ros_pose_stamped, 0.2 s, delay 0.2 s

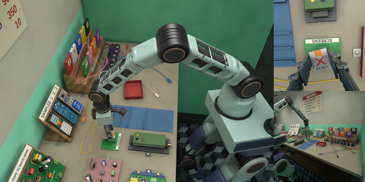R 535 -83 57, -9 -3 -100, 10 99 -4, 41. Base. Camera 547 647 1044, -13 -69 -71, -98 18 0
pose: {position: {x: 0.5351, y: -0.0834, z: 0.0568}, orientation: {x: -0.050, y: -0.998, z: 0.019, w: 0.045}}
gripper: {position: 0.0412}
base: {forward: 0.0000, left: 0.0000, turn_left: 0.000}

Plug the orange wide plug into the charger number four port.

pose: {position: {x: 0.5319, y: -0.0765, z: 0.0448}, orientation: {x: -0.159, y: -0.986, z: 0.019, w: 0.037}}
gripper: {position: 0.0375}
base: {forward: 0.0000, left: -0.0002, turn_left: 0.000}
